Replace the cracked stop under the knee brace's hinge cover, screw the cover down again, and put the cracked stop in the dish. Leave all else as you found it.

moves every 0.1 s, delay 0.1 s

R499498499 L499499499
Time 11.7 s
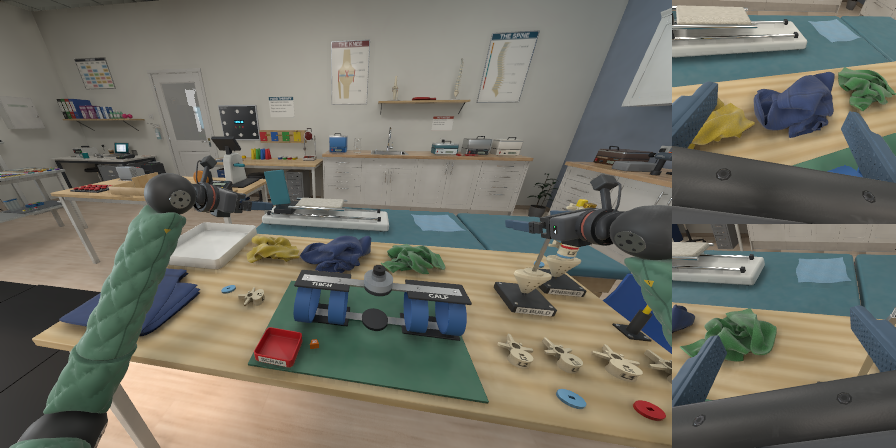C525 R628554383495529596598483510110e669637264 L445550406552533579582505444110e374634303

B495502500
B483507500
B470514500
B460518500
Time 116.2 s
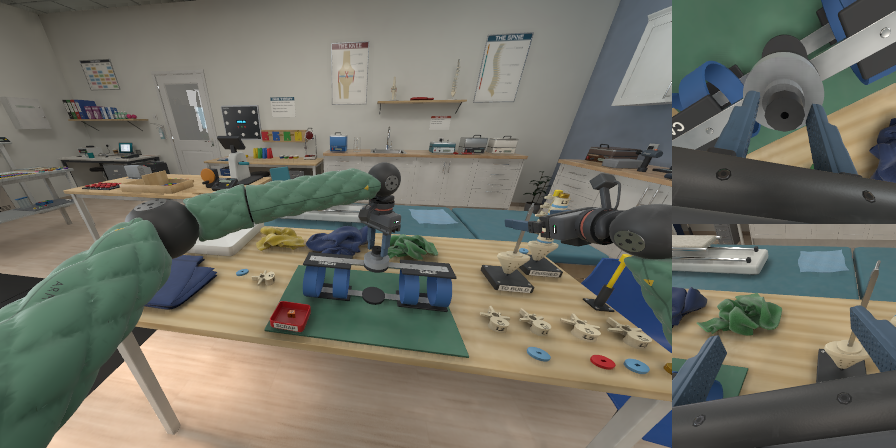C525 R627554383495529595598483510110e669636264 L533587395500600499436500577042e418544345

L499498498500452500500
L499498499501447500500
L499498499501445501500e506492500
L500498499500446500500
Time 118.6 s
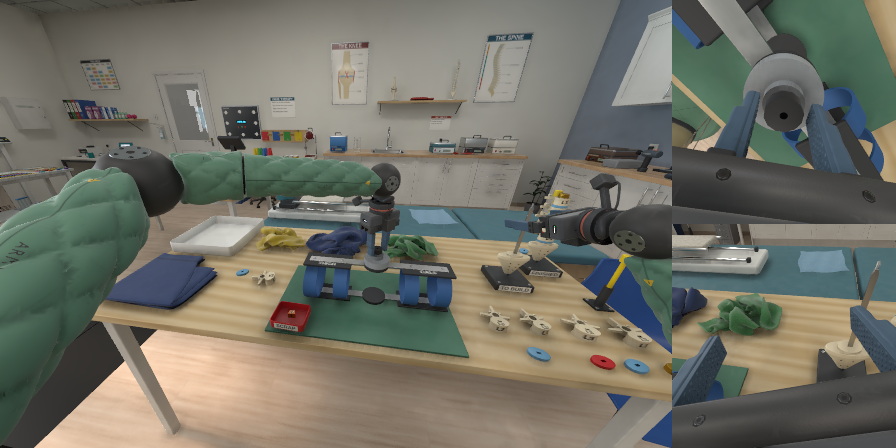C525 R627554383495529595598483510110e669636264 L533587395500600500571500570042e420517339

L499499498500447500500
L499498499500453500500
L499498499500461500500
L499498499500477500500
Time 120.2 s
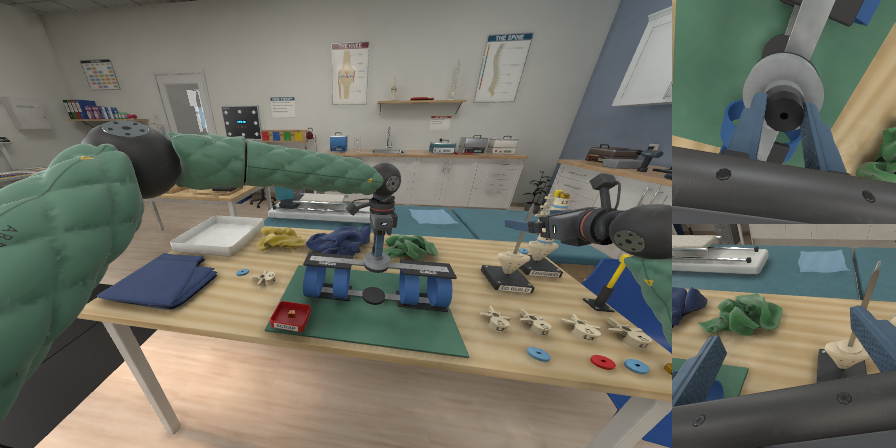C525 R627554383495529595598483510110e669636264 L533587395499600499510501600030e422512338

L500498498500553499500
L500498499500554499500
L500498499500554499500
L500498499500555499500
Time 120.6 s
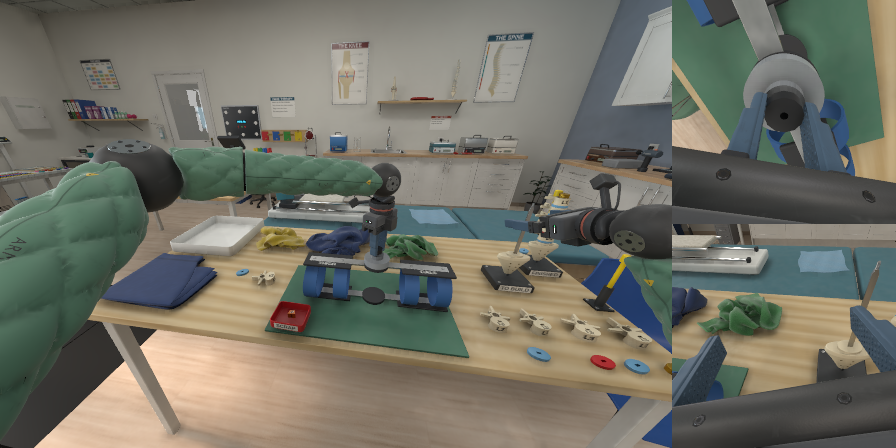C525 R627554383495529595598483510110e669636263 L533587395499600500575501566030e420519340

L500498499500554499500
L500498499500553499500
L500498498500554499500
L500498498500554499500
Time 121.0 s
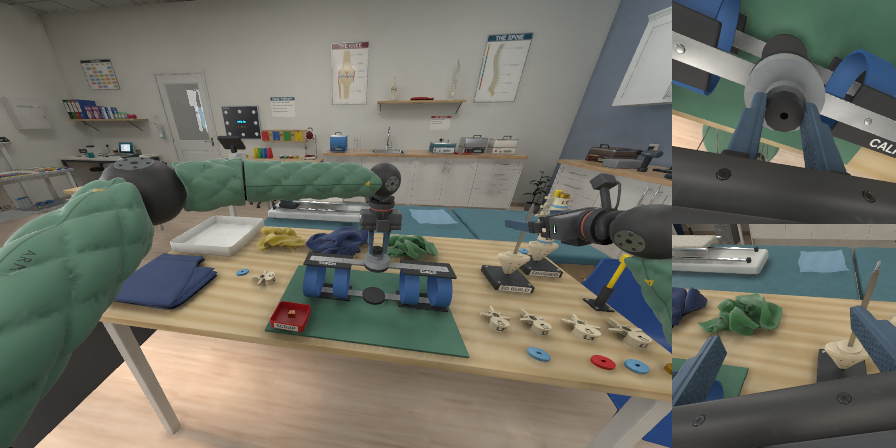C525 R627554383495529595598483510110e669636263 L533587395499600500600500491030e419525341

L500498499500554499500
L500498499500554499500
L500498499500554499500
L501498499499554499500
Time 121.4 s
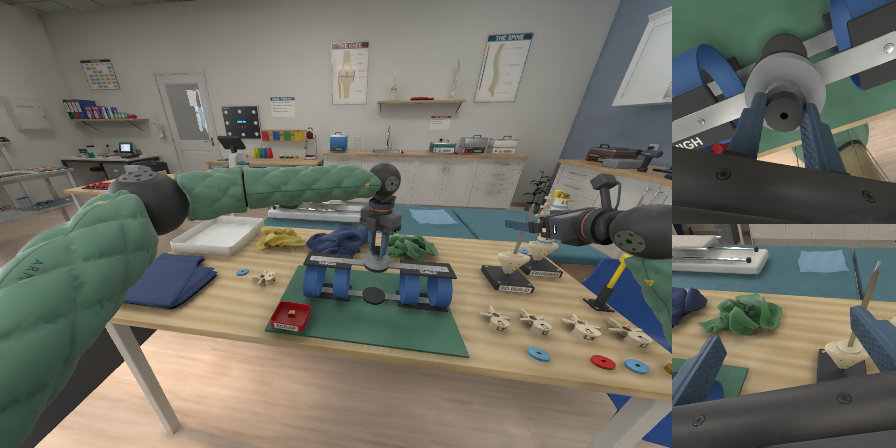C525 R627554383495529595598483510110e669636263 L533587395500600500554500416030e418532343

L501498499499554499500e506511503
L500498498500554499500
L500498498500554499500
L500498498499555500500
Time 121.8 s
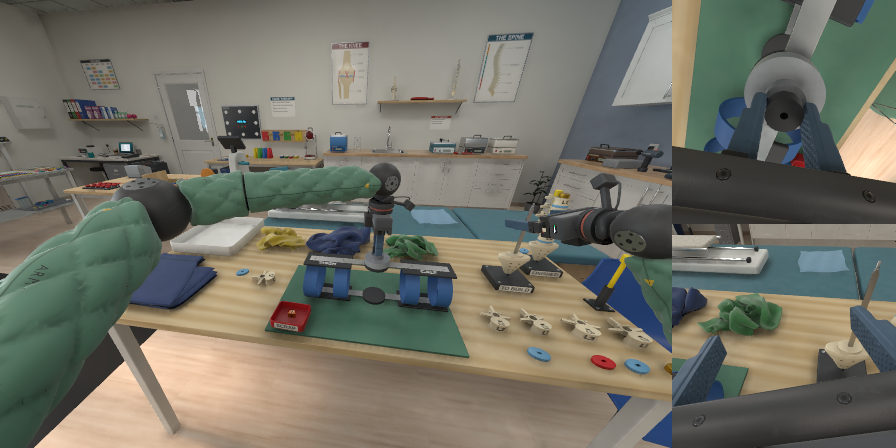C525 R627554383495529595598483510110e669636264 L533587395500600500478500402030e417535343

L500498498499555500500
L500498498499555499500
L500498498499553499500
L500498498500553500500
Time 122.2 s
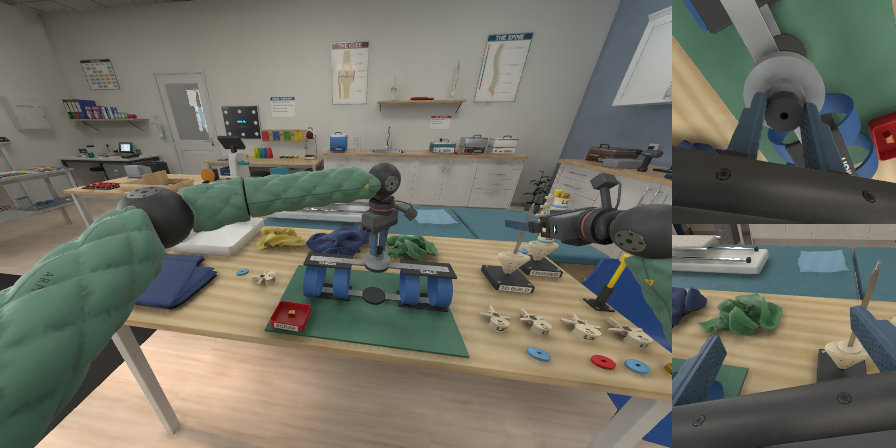C525 R627554383495529595598483510110e669636263 L533587395500600500419500441030e417538344

L500498498500555500500
L500498498500555500500
L500498498499554500500
L500498498499553500500
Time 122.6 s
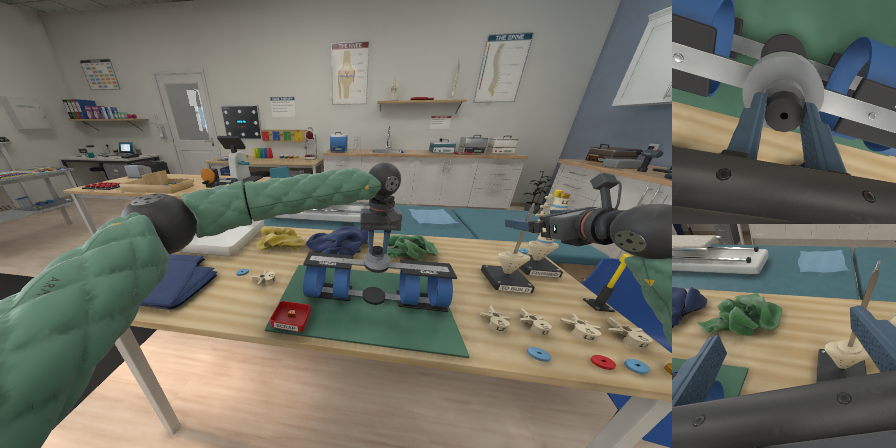C525 R627554383495529595598483510110e669636263 L533587395500600500401500517030e418542344

L499498498500547500500
L499498498500539499500
L499498499499524500500
L499498499499509500500
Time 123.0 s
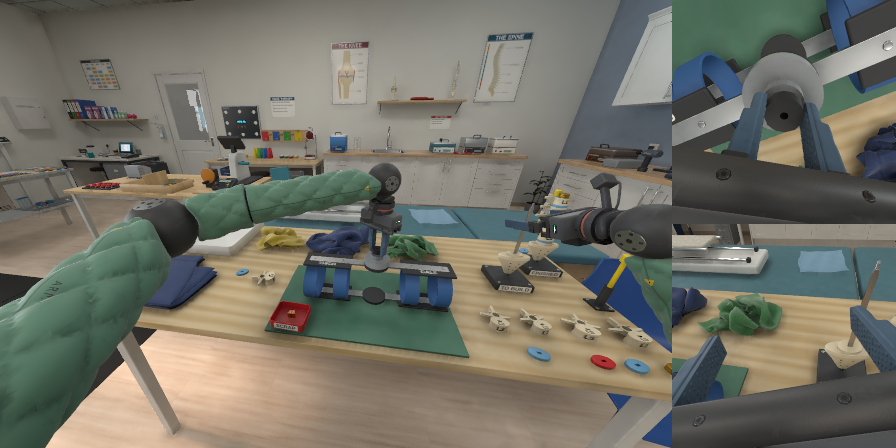C525 R627554383495529595598483510110e669636263 L533587395499600500436500577030e418544345

hold
hold
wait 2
L499498498500500500512
hold
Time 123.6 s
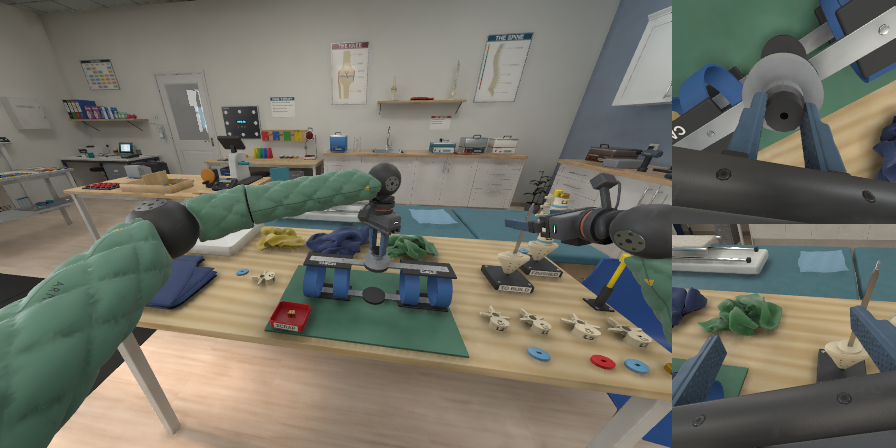C525 R627554383495529595598483510110e669636264 L533587395499600499442500582030e418544345

hold
hold
L500498499500494500500
L500498499500481500500
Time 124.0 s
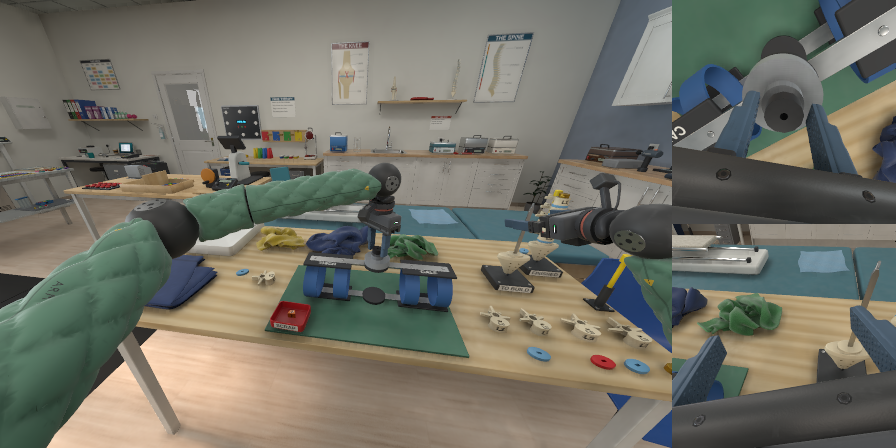C525 R627554383495529595598483510110e669636264 L533587395499600499442500581042e418544345

L499499499500467500500
L499499499500456500500
L499498499500450500500
L499498498501447500500
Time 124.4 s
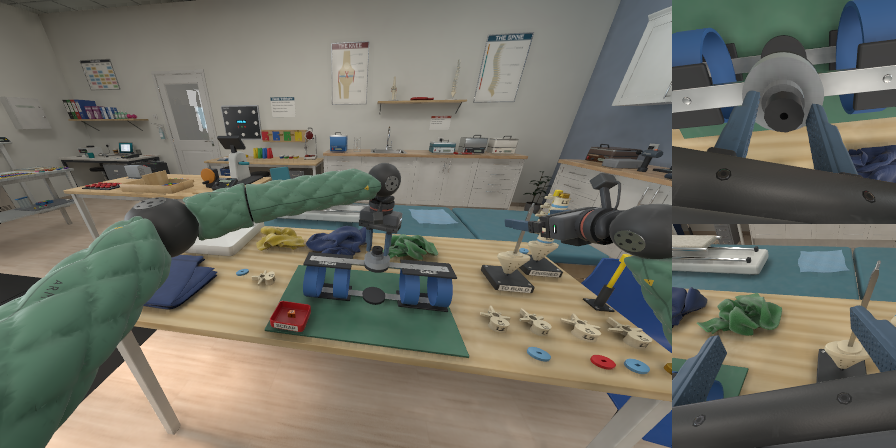C525 R627554383495529595598483510110e669636264 L533587395500600499408500539042e418543345

L499498498501447500500
L499498499500446500500e505493500
L499498499500447500500
L499498499500447500500
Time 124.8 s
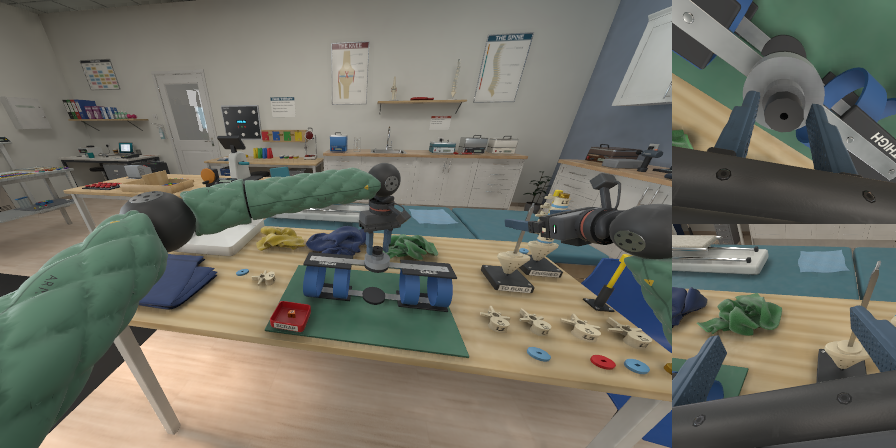C525 R627554383495529595598483510110e669636264 L533587395500600499408500460042e418540344

L500498499500448500500
L500498499500447500500
L499498498500446500500
L499499498500447500500
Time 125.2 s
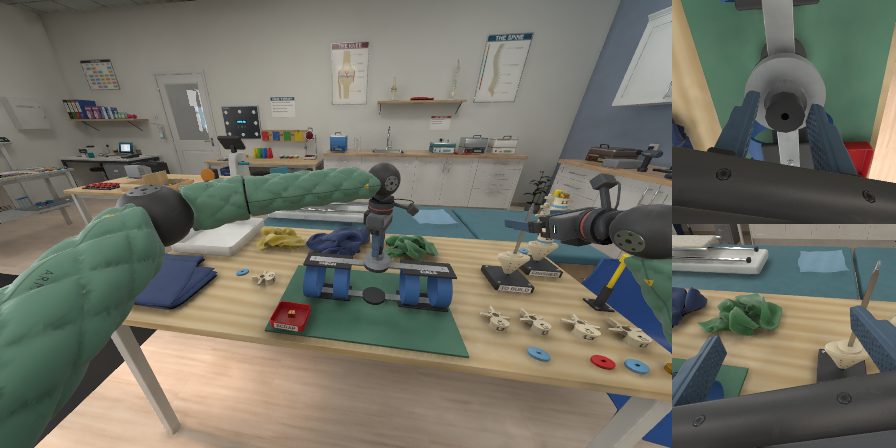C525 R627554383495529595598483510110e669636264 L534587395500600499464499407042e418537344

L499498499501447501500
L499498499501447501500
L499498499500447500500
L499499499500446500500
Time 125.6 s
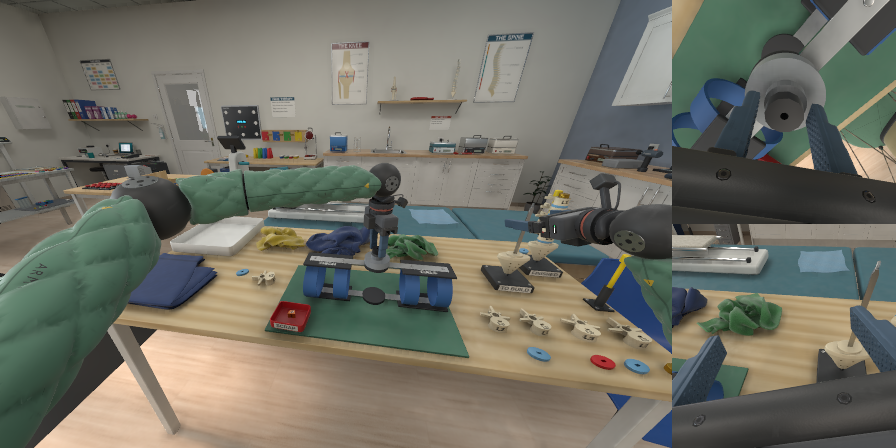C525 R627554383495529595598483510110e669636264 L533587395500600500542500409042e418533343

L499498499500446500500
L500498498501447500500e508489499
L499498498500446500500
L499498499500446500500
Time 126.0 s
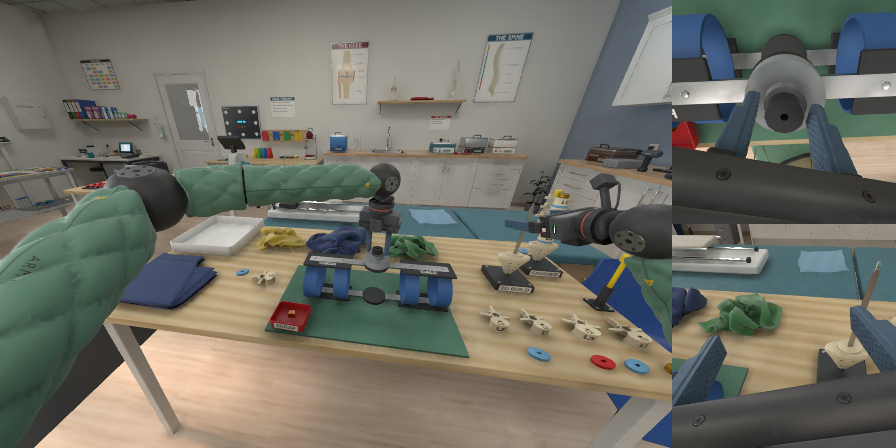C525 R627554383495529595598483510110e669636264 L533587395500600500595500468042e418528342

L499498499500446500500
L499498499500447500500
L499498499500447501500
L499498499500447501500
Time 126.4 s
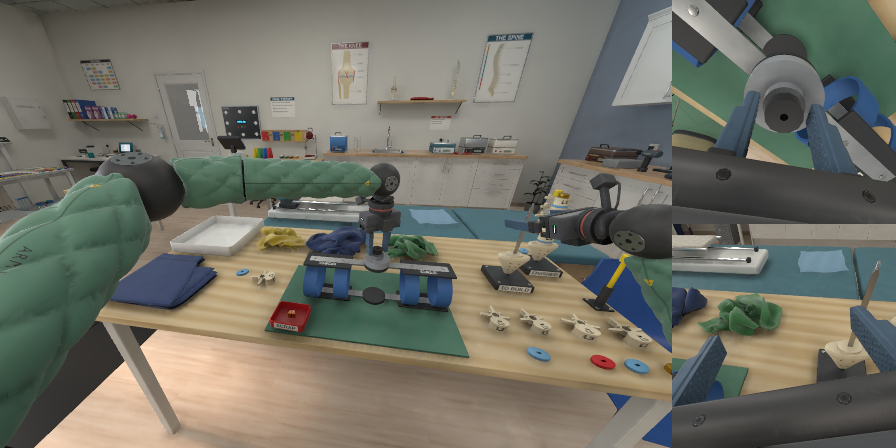C525 R627554383495529595598483510110e669636264 L533587395500600500589500546042e419523341

L500498498501446500500
L500498498501446500500
L499499499500450500500e513487498
L499498499500457500500
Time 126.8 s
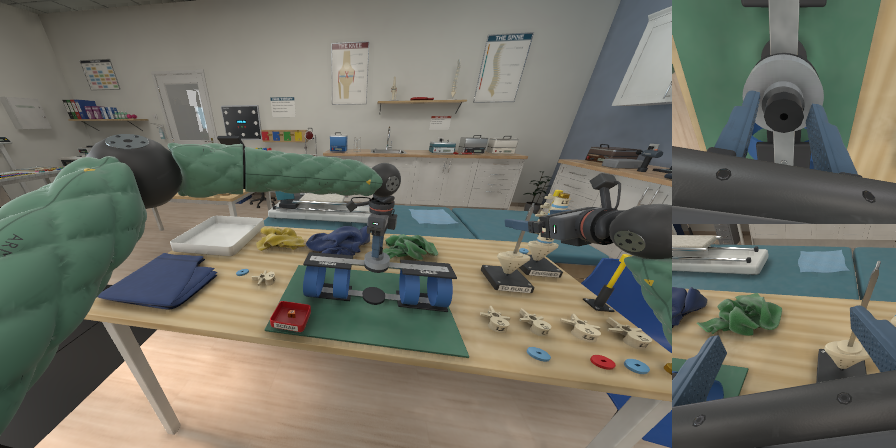C525 R627554383495529595598483510110e669636264 L533587395500600500529500596042e421516339

L499498499500467500500
L499498498500484500500
hold
hold
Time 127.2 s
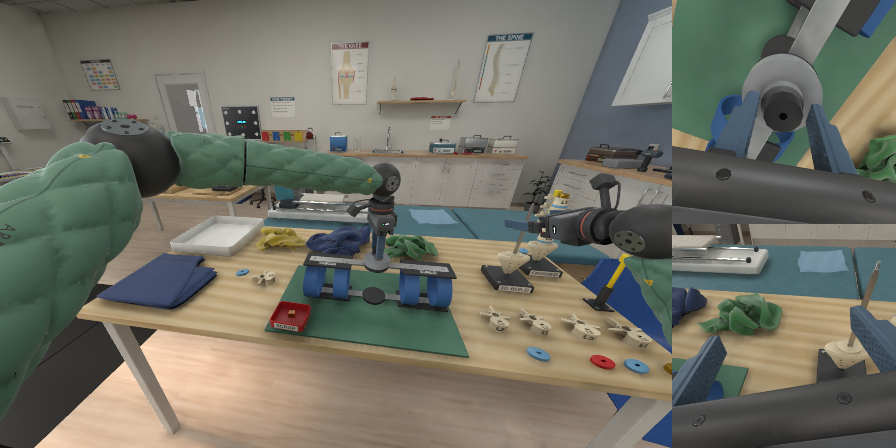C525 R627554383495529595598483510110e669636264 L533587395499600500490500600042e422510337

hold
L500498499500500500460
L500498499500500500460
L499499499500500500460
L499499499500500500469
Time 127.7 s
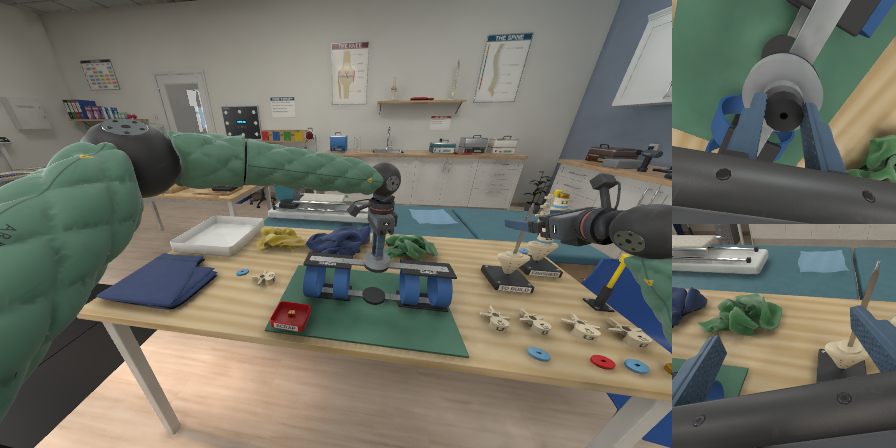C525 R627554383495529595598483510110e669636264 L533587395499600499491500600030e422510337

hold
hold
L499499499500505500500
L499499499500518500500
L499499499500532500500
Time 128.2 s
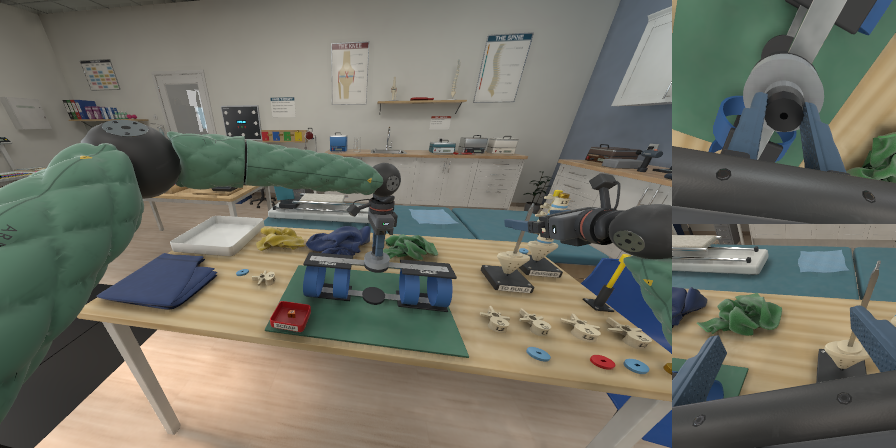C525 R627554383495529595598483510110e669636264 L533587395499600500497500600030e422511337

L499499499500544500500
L499499499500550500500
L499499499500551499500
L499499499500552500500
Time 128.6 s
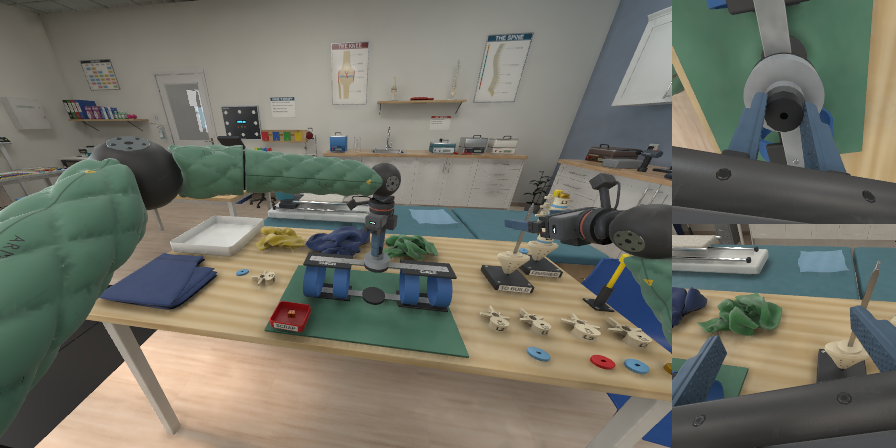C525 R627554383495529595598483510110e669636264 L533587395499600500559500581030e420516339

L499499499500553500500
L499499499500552500500
L499499499499553500500
L499499499499552500500
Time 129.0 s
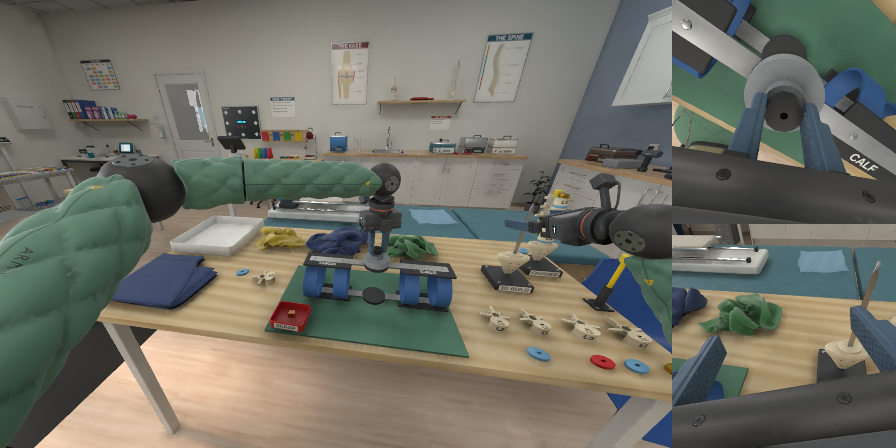C525 R627554383495529595598483510110e669636264 L533587395500600500600500505030e418525341

L499499499499552500500
L499499498500552500500
L499499498500553500500
L499499499499551500500
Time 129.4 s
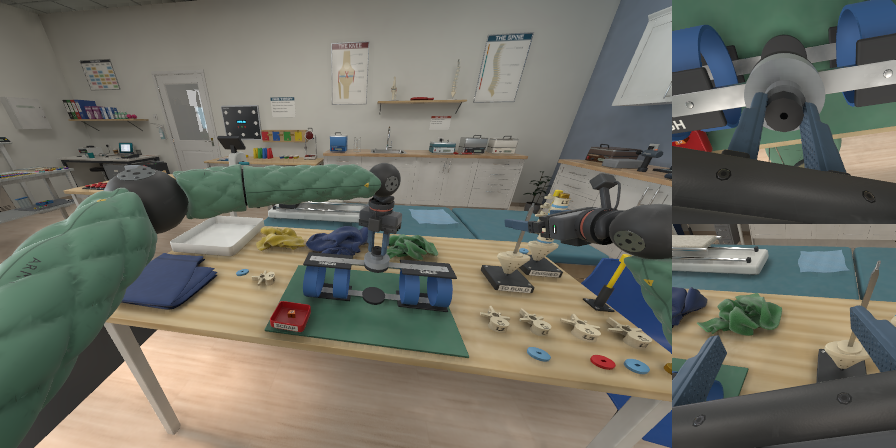C525 R627554383495529595598483510110e669636264 L533587395500600501580500440030e418529342

L499499499499552500500
L499499499499553500500
L499499498500553500500
L499499498500552500500
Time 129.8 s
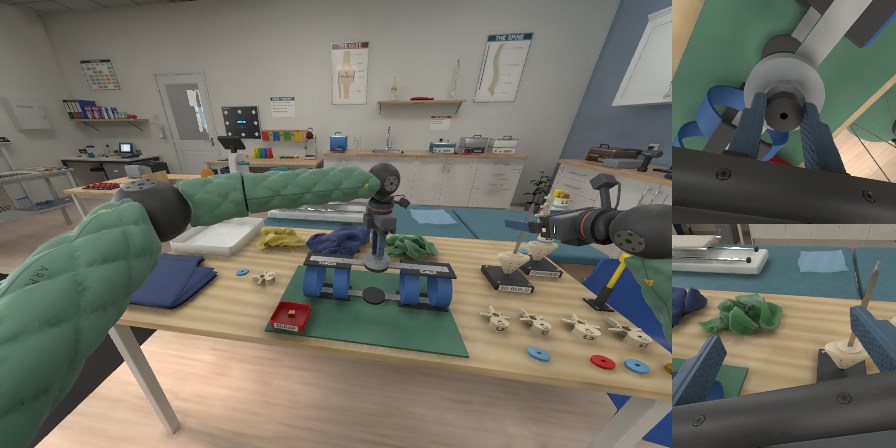C525 R627554383495529595598483510110e669636264 L533587395500600500514500401030e417534343

L499499499499552500500
L499499499499551500500
L499499499500545500500e506507502
L499499499500538500500
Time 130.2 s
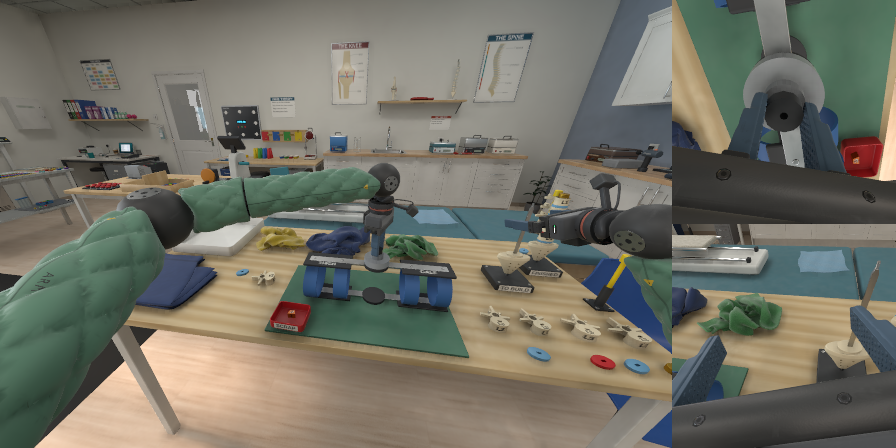C525 R627554383495529595598483510110e669636264 L533587395500600500435500424030e417538344

L499499499500528500500
L499499499500521500500
L499499499500517500500
L499499499500517500500
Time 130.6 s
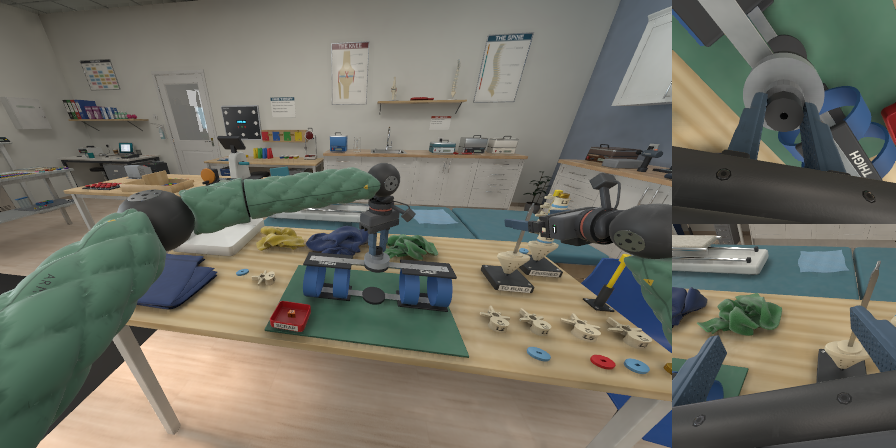C525 R627554383495529595598483510110e669636264 L533587395500600500415500448030e417539344

L499499499500517500500
L499499499500517500500
L499499499500517500500
L499499499500516500500
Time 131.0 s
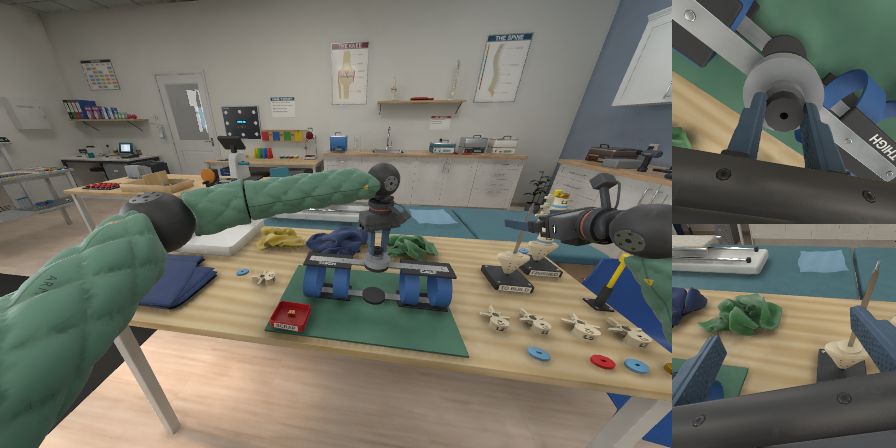C525 R627554383495529595598483510110e669636264 L533587395500600499404500471030e417540344

L499499499500511500500
L499499499500508500500
L499499499500507500500
L499498499500500500500
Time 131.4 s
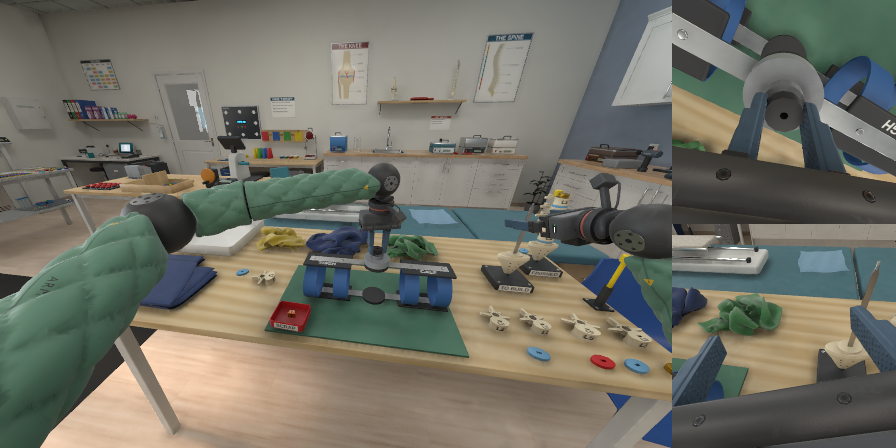C525 R627554383495529595598483510110e669636264 L533587395500600499401500486030e417541344

hold
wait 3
L499498499500499500540
L499498499500499500540
L499498499500499500540
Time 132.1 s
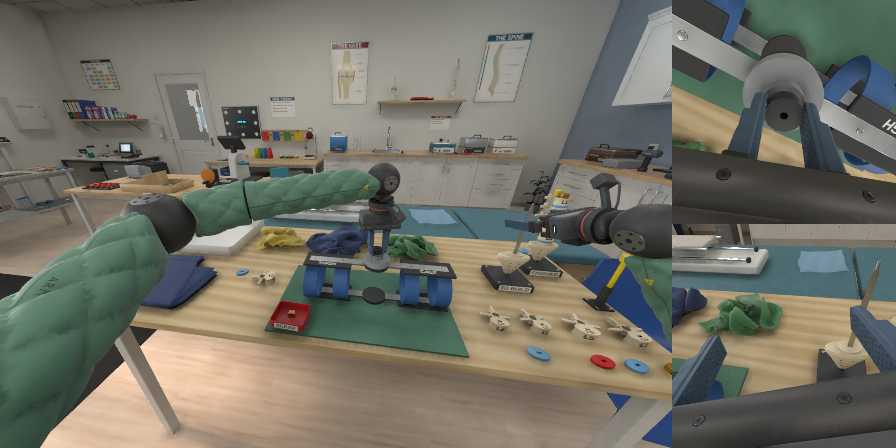C525 R627554383495529595598483510110e669636264 L533587395500600499401500486030e417541344

L499498499501499500540
L500499498501499500525
hold
hold
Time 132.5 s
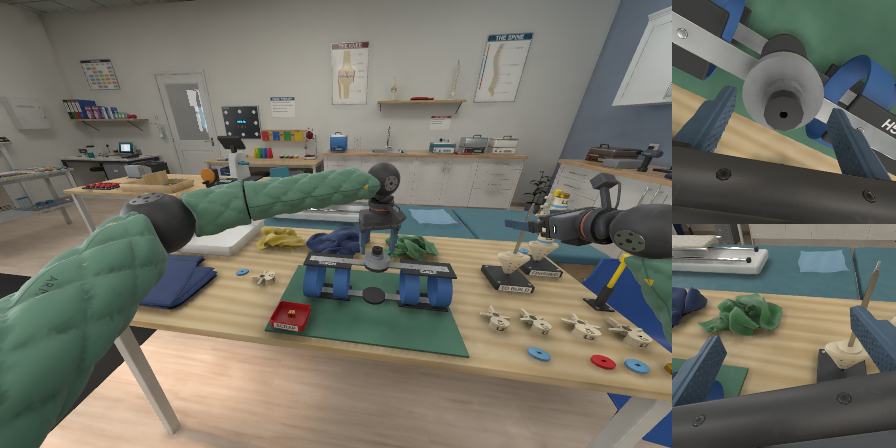C525 R627554383495529595598483510110e669636264 L533587395500600500401500485080e417541344

L499494499
L499489499
L500482499501499498500
L501477499503498496500
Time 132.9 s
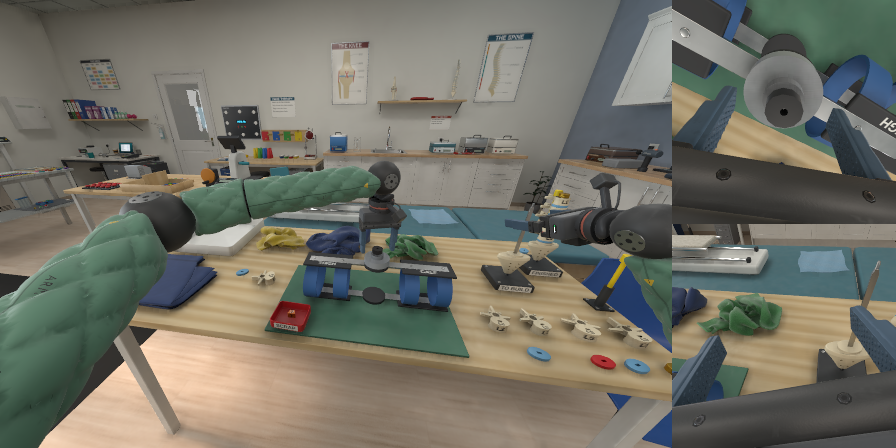C525 R627554383495529595598483510110e669636264 L533585395500600500401500485080e418540344

L501473500505496492500
L501472500507494489500
L499475499509493487500
L497478496510492487500
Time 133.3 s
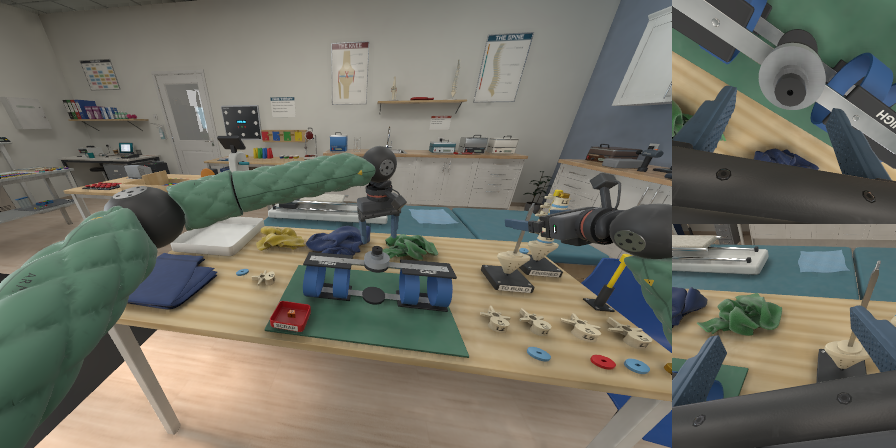C525 R627554383495529595598483510110e669636264 L534575396511599507403512479080e412537343

L493481491510492486500
L489484486510492486500
L485487483509493486500
L483489481509493487500
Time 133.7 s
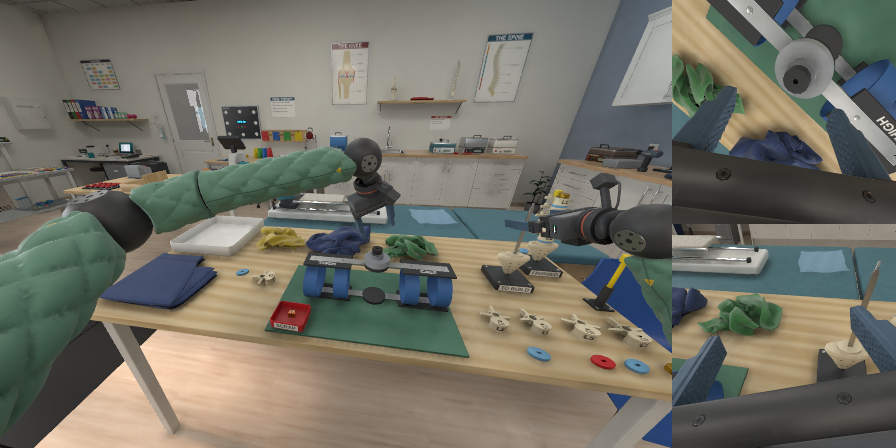C525 R627554383495529595598483510110e669636264 L531567392528593524411535471080e398539339

L482491480509492486500
L483491480509493486500
L483491481510493487500
L482491481510492487500
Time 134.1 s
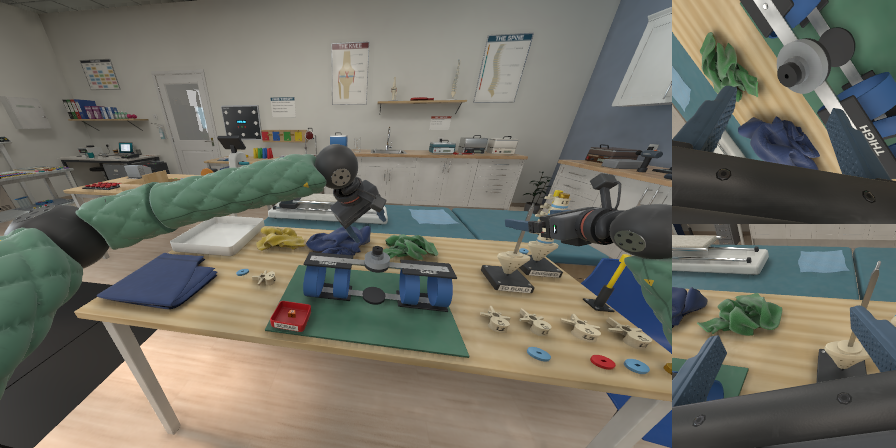C525 R627554383495529595598483510110e669636264 L524563385543581540423556469080e381544332

L483491482508493487500
L485492484507494489500
L490494488506496492500
L494495492504498495500
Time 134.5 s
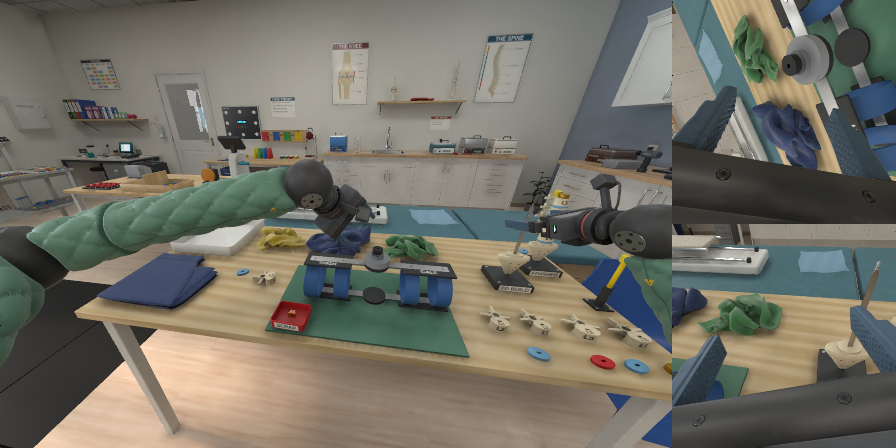C525 R627554383495529596598483510110e669636264 L518560378551566555439573470080e368551326

hold
L498498498
L499498498500499500500
hold
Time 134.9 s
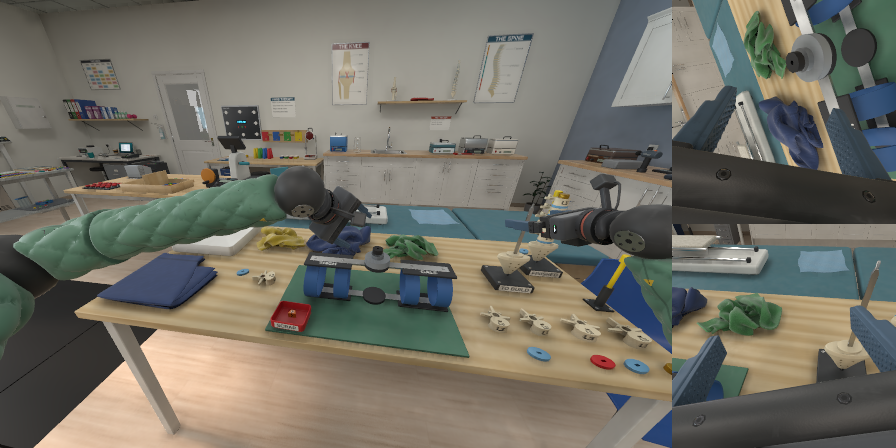C525 R627554383495529595598484510110e669636264 L516559376553562558443577471080e366553324

L499499499
L499499499
hold
hold
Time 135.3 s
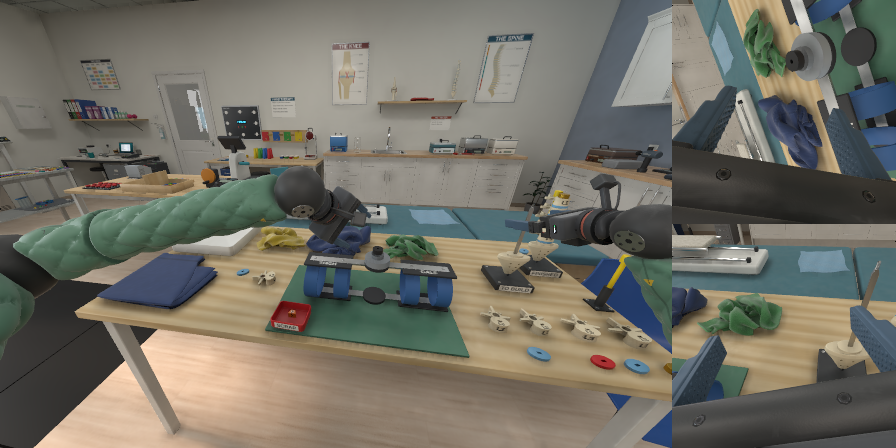C525 R627554383495529595598483510110e669636264 L516559376552562559443577470080e366553324

hold
hold
hold
hold
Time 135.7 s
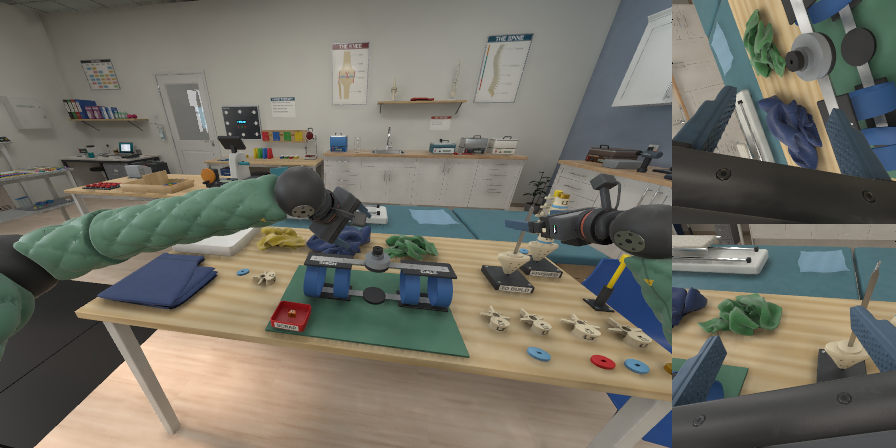C525 R627554383495529595598483510110e669636264 L516559376552562559443577470080e366553324

hold
hold
hold
hold
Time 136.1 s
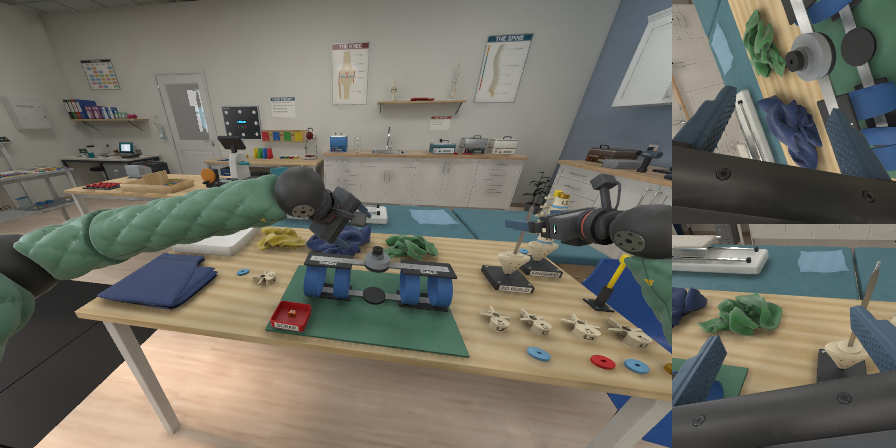C525 R627554383495529595598483510110e669636264 L516559376552562559443577470080e366553324

done
